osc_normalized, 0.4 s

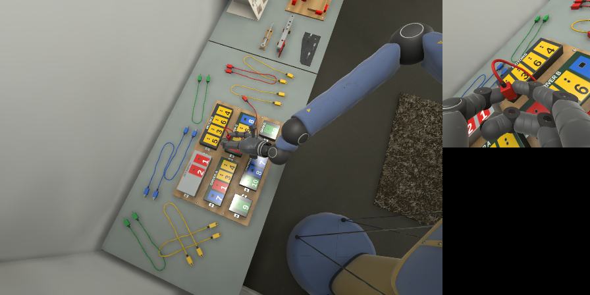R 798 187 974, 75 22 -62, -16 -85 -50, 0, tips 0 -27 169, 15 2 169, -15 -26 119. Base. Camera 486 414 2005, 28 -16 -95, -62 -79 -5

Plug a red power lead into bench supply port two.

[0.107, 0.053, 0.033, 0.358, 0.315, -0.260, 1.00, 0.000, 0.000, 0.000, 0.000, 0.000, 0.000, 0.000, 0.000, 0.000, 0.000, 0.000, 0.000]
